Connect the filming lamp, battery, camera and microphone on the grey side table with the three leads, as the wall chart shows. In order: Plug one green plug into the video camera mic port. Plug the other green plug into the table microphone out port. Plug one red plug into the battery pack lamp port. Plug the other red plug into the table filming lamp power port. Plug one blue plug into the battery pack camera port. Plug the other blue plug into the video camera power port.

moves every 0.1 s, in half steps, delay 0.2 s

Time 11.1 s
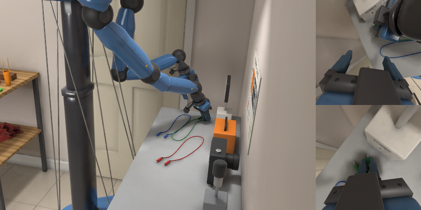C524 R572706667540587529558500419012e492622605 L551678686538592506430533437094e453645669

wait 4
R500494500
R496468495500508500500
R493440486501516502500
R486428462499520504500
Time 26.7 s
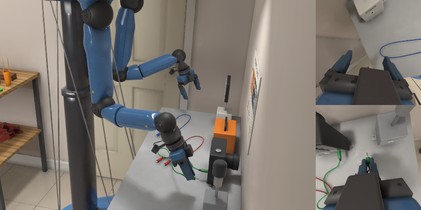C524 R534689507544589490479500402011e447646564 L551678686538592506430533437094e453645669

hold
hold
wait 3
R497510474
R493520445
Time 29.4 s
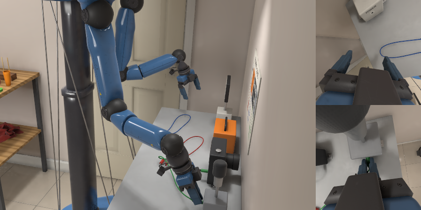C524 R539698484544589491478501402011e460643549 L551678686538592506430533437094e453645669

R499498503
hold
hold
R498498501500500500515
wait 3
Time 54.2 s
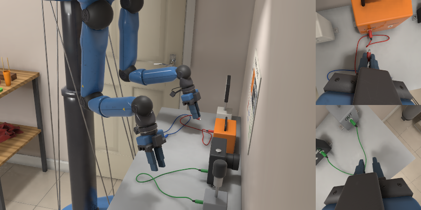C524 R504680506528592472428501430026e433645578 L553686629535592483448503414011e462646674

L536512557497470497500
L518506532499484498500
hold
hold
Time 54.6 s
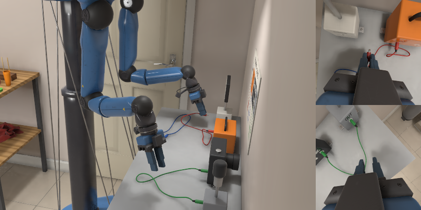C524 R504680506528592472428501430026e433645578 L563689646541591490476500403011e463646673

L500500500
hold
hold
L511510524
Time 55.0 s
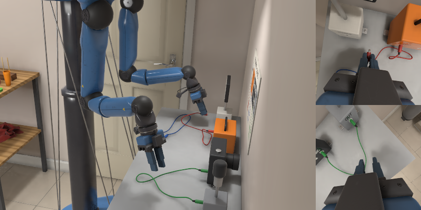C524 R504680506528592472428501430026e433645578 L564689647542590491478501403011e463646673

L520520550
L527526563497498499500
L528528566
L530524559
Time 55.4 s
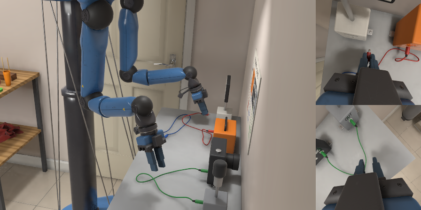C524 R504680506528592472428501430026e433645578 L567692654542590490478500403011e464646673

L529518545
L527510522
L522502503
L519498495
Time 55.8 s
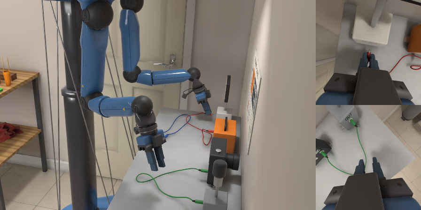C524 R504680506528592472428501430026e433645578 L574697666542590490478499402011e468646672

L518500496
L516500496
L518498496
L521498494
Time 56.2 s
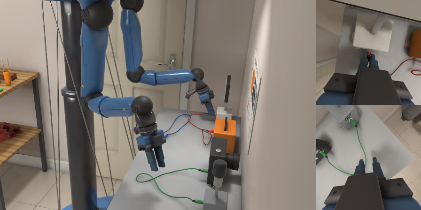C524 R504680506528592472428501430026e433645578 L578698665542590491479500402011e473646672

L524498496
L524498496
L518498496
L509498497
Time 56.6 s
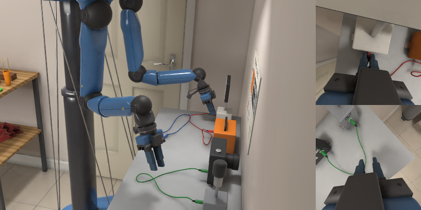C524 R503680506528592472428501430026e432645578 L580698665541591491479499402011e476646672

L504498499
L500498500
L497498499
hold
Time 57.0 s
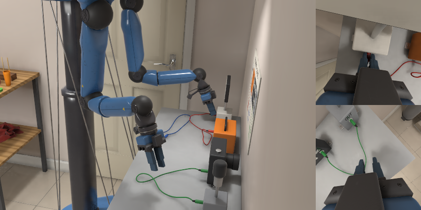C524 R504680506528592472428501430026e433645578 L580698665541591491479500402011e476646672

hold
hold
L497498499500500500515
hold
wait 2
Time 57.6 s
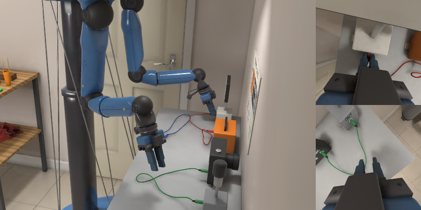C524 R504680506528592472428501430026e433645578 L580698665542590491479500402011e475646672

hold
hold
hold
hold
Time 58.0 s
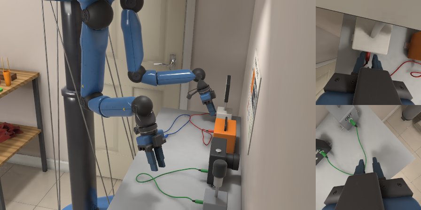C524 R504680506528592472428501430026e433645578 L579697665542590491479500402026e475646672

L482476502503510501500
L460452500508522504500
L440448486512536504500
L428454467518550502500
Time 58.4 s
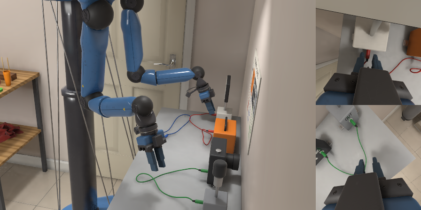C524 R504680506528592472428501430026e433645578 L577694665541591490473501404026e473646672

L425470453519558499500
L429486445519562499500
L430496442519562499500
L429500441516562503500
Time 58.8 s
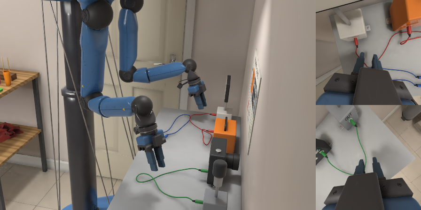C524 R504680506528592472428501430026e433645578 L561685657536592487439513422026e463646672

L429504441511562507500
L429508441508562510500
L429510441504562511500
L428512441501562515500
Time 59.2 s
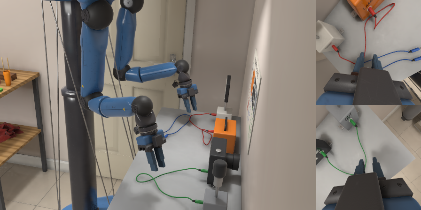C524 R504680506528592472428501430026e433645578 L546686644526595483410518460026e455645675

L430514442497560516500
L430514442493560515500
L430514442487560516500
L431514446485556516500
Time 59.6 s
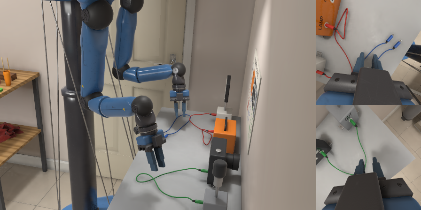C524 R504680506528592472428501430026e433645578 L530688632507597475400508505026e454645678

L444512457486546514500
L460508466487532511500
L478506480492518507500
L494502494
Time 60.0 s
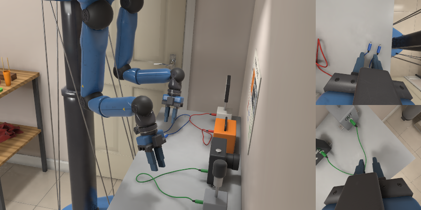C524 R504680506528592472428501430026e433645578 L518691622488594468408501539026e455645679

hold
hold
hold
L499522492
L496544484
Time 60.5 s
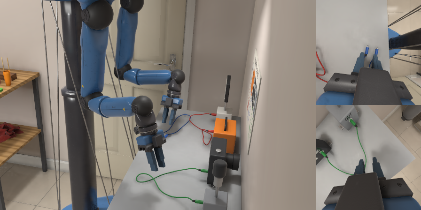C524 R504680506528592472428501430026e433645578 L515692620482592466411500546026e456645678

L496552484499502498500
L498550488
L499542492
L499530496
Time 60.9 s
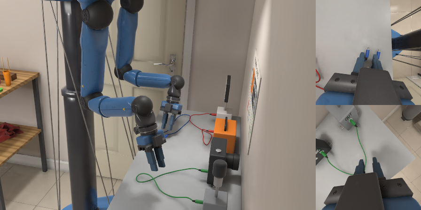C524 R504680506528592472428501430026e433645578 L514700617482592466412500547026e456645679

L500516500
hold
hold
L500498500502500499474
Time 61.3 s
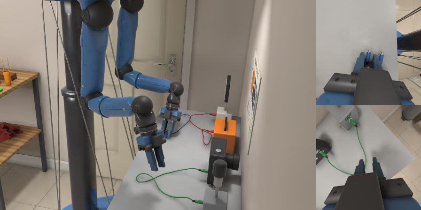C524 R504680506528592472428501430026e433645578 L514707616482592466412500547026e457645678

hold
hold
hold
hold
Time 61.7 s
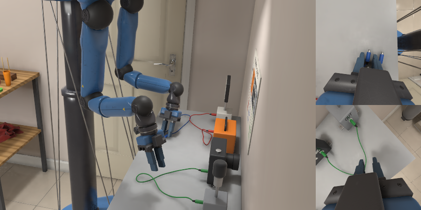C524 R504680506528592472428501430026e433645578 L514707616483593467412500547026e457645678

hold
hold
hold
L503470501503492501500
L508440504504480501500
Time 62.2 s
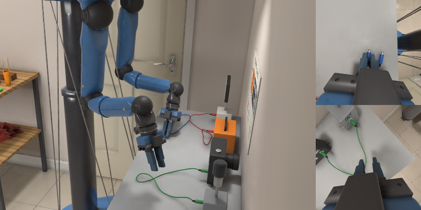C524 R504680506528592472428501430026e433645578 L514707616483593466412500547011e457645678

L518430504508464499500
L530434502512450498500
L540450498512442498500
L543466495509440497500
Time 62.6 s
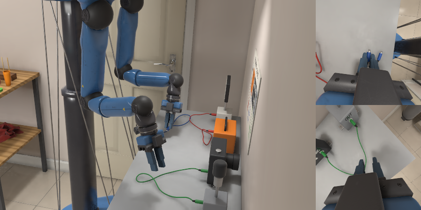C524 R504680506528592472428501430026e433645578 L517694617490594468404499527011e456645679

L545476494506440494500
L545482494504440494500
L544488492502440495500
L546494492500440494500
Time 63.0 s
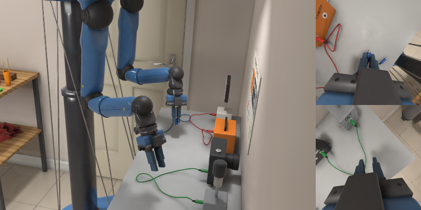C524 R504680506528592472428501430026e433645578 L527687616507596474402502481011e459646678

L547498494498438494500
L545502494496438495500
L547506494494438496500
L547510494492440496500
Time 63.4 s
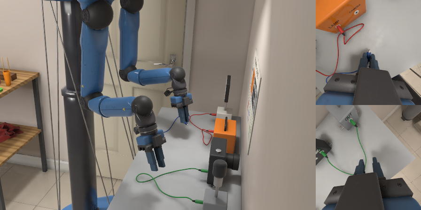C524 R504680506528592472428501430026e433645578 L537686614522596480421505439011e463646675

L547510494492440495500
L542512493492442495500
L534510494492452495500
L526508497492464496500
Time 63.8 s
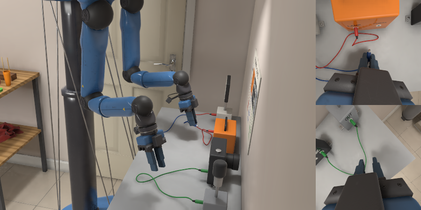C524 R504680506528592472428501430026e433645578 L548688613533594488458503410011e468646672

L515504499495482498500
hold
hold
hold
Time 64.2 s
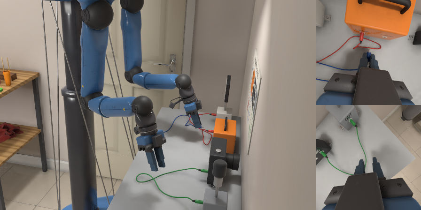C524 R504680506528592472428501430026e433645578 L553690612537592491478500402011e471646669

hold
L508514474
L518528449
L524534438
L526532444501500502500
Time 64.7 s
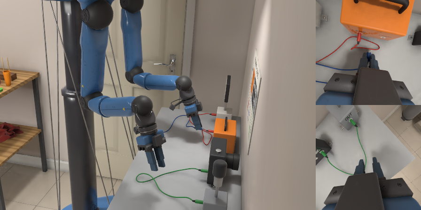C524 R504680506528592472428501430026e433645578 L554692608537592491478500402011e472646668

L525518463
L524504483
L521498494
L518498498
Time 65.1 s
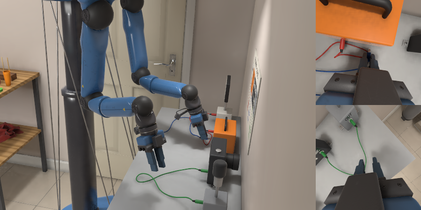C524 R504680506528592472428501430026e433645578 L559698598536593492478500402011e480644659

L518500498
L518500496
L522500496
L524500496
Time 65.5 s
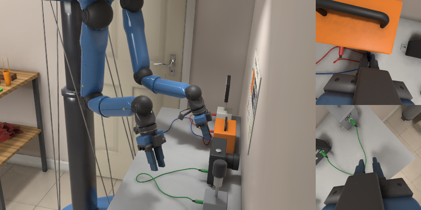C524 R504680506528592472428501430026e433645578 L563698597536593492478500402011e483643657

L522498496
hold
L508498499
L504498499
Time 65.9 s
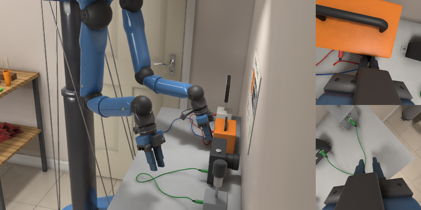C524 R503680506528592472428501430026e432645578 L564698597535593492478500402011e485643655

L500498500
L498498501
L496498501
hold
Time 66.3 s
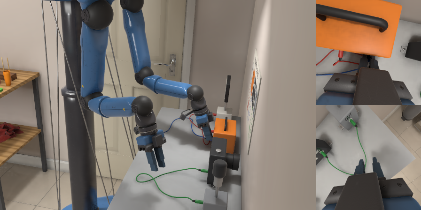C524 R504680506528592472428501430026e433645578 L564698597536593492478500402011e485643656

hold
L498498501500500500515
hold
hold
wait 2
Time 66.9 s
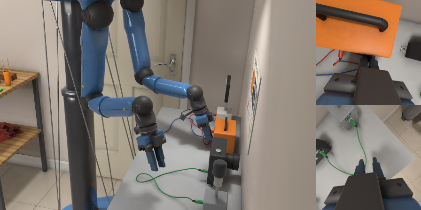C524 R504680506528592472428501430026e433645578 L564698597536593492478500402011e484643656

hold
hold
hold
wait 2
L500500500
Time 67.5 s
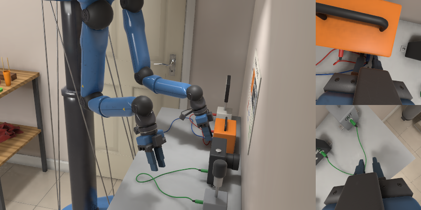C524 R504680506528592472428501430026e433645578 L564698597536593492478500402026e484643656

hold
hold
L482474504503508501500
L463452509505522502500
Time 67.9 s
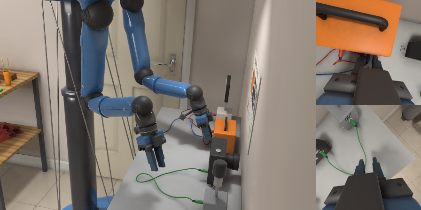C524 R504680506528592472428501430026e433645578 L564698597536593492478500402026e484643656

L447448517507540502500
L435454526510552503500
L432470529509558501500
L436484530508562499500
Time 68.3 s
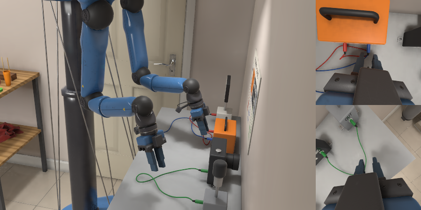C524 R504680506528592472428501430026e433645578 L557690599534593489462503408026e480644660

L438494529508562499500
L440500528506562500500
L438504529505562502500
L437506531505560502500
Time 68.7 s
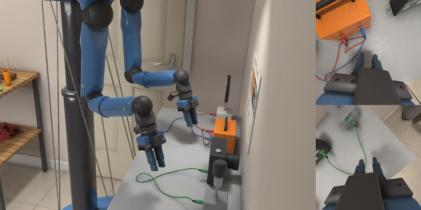C524 R504680506528592472428501430026e433645578 L542685605527594481425508435026e469646670

L437508531503560503500
L436512530500562506500
L438514529499560509500
L438514529496560508500
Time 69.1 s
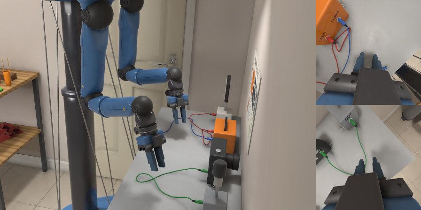C524 R504680506528592472428501430026e433645578 L528686612515595474403508476026e460646678

L436516530493560509500
L438516529491556510500
L451512522492546507500
L464510517493534505500
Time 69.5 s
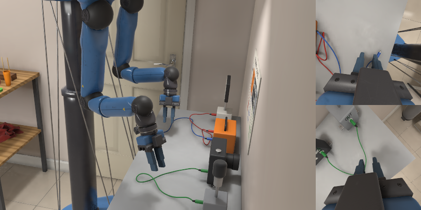C524 R504680506528592472428501430026e433645578 L514690619495595468403502523026e452644682

L480506509495518504500
hold
hold
hold
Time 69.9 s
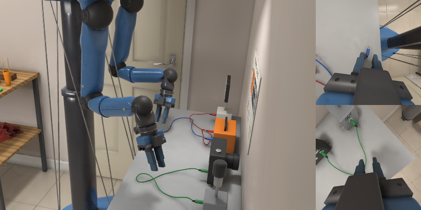C524 R504680506528592472428501430026e433645578 L506692623482592466412500547026e448643683

hold
L499522496
L498544494
L497552492
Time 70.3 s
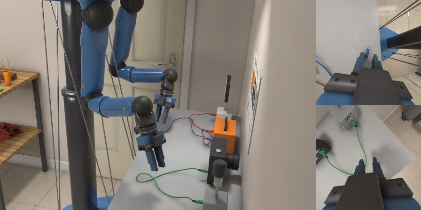C524 R504680506528592472428501430026e433645578 L506692623482592466412500547026e448643683

L497552492
L499542496
L499530498
L499516498
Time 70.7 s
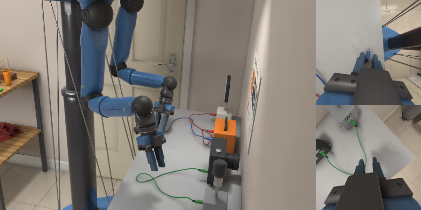C524 R504680506528592472428501430026e433645578 L505703621482592466412500547026e449643684

hold
hold
L500498500502500499474
hold
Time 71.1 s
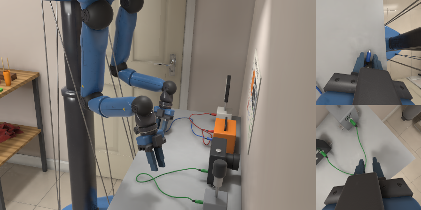C524 R504680506528592472428501430026e433645578 L505707621482592466412500547026e449644684

hold
hold
hold
hold
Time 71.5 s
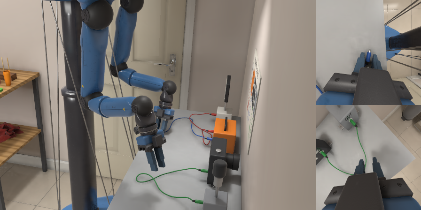C524 R504680506528592472428501430026e433645578 L505707621482593467412500547016e449644684

hold
hold
L503470503502492499500
L507438502504480501500
L516426486506466500500
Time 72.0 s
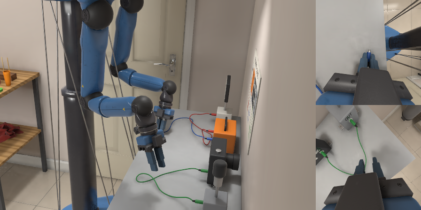C524 R504680506528592472428501430026e433645578 L505706621482593467411500546011e449644684

L529428468508452497500
L540442451508442497500
L545460441505440496500
L545472437501440496500
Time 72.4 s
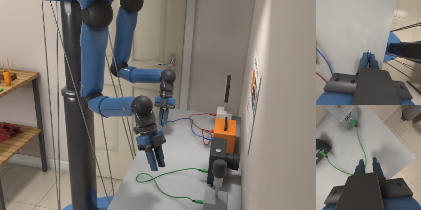C524 R504680506528592472428501430026e433645578 L510690616494595468402500517011e451644684

L545478437499438496500
L545484437499438496500
L544490435499438496500
L544498435497438499500
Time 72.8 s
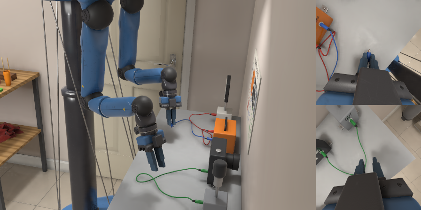C524 R504680506528592472428501430026e433645578 L521684602512595471404503471011e461646679

L544504435496438499500
L546508434496438499500
L546512434495438498500
L545516437495440498500
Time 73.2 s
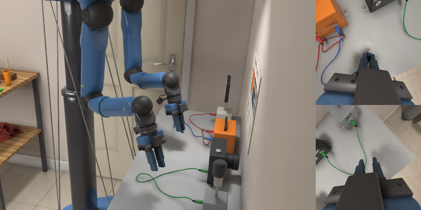C524 R504680506528592472428501430026e433645578 L531685588525594478429503430011e471646667

L541518438495442498500
L535516449495452498500
L525512463497464497500
L513506483497480497500
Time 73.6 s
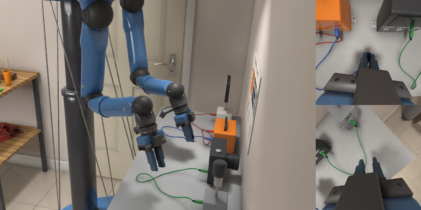C524 R504680506528592472428501430026e433645578 L540689573535593489466501406011e480643651

L502500495
hold
hold
hold
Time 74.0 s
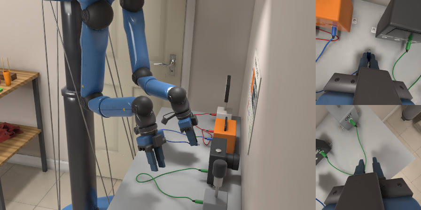C524 R504680506528592472428501430026e433645578 L543690570537592492479500402011e483640644

hold
L510516475
L518532451501500502500
L523534441
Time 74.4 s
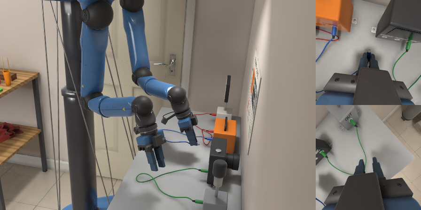C524 R504680506528592472428501430026e433645578 L543690569537592492478500402011e482640644

L524530444
L524518461
L524504483
L521498494
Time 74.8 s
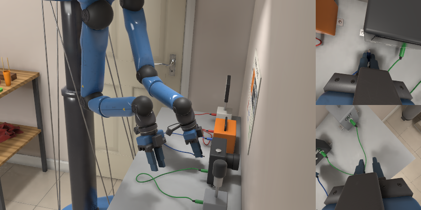C524 R504680506528592472428501430026e433645578 L548698557536593493479501402011e488634633

L518498498
L518498496
L519500495
L520500497
